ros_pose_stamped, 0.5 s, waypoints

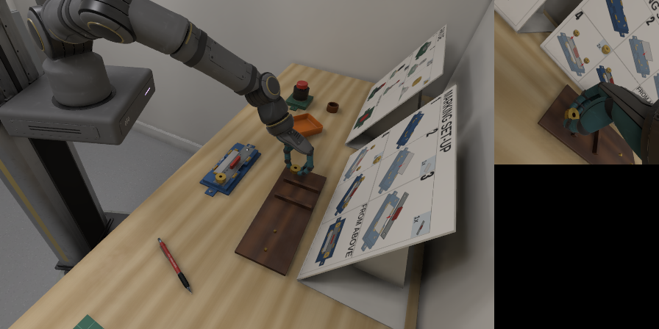R 611 -90 37, 0 0 -100, 91 -42 -1, 19, tips 13 23 104, 18 54 105, 3 55 106. Camera 512 -654 539, -3 74 -67, 100 8 4
pose: {position: {x: 0.6112, y: -0.0898, z: 0.0365}, orientation: {x: -0.842, y: -0.540, z: 0.001, w: 0.002}}
gripper: {position: 0.0192}
thumb: {thumb_x: 0.0129, thumb_y: 0.0227, thumb_z: 0.1045}
index: {index_x: 0.0180, index_y: 0.0543, index_z: 0.1050}
middle: {middle_x: 0.0032, middle_y: 0.0546, middle_z: 0.1057}

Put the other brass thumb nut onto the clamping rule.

pose: {position: {x: 0.6114, y: -0.0898, z: 0.0634}, orientation: {x: -0.842, y: -0.540, z: 0.001, w: 0.002}}
gripper: {position: 0.0046}
thumb: {thumb_x: 0.0138, thumb_y: 0.0324, thumb_z: 0.1023}
index: {index_x: 0.0176, index_y: 0.0487, index_z: 0.1033}
middle: {middle_x: 0.0034, middle_y: 0.0507, middle_z: 0.1045}
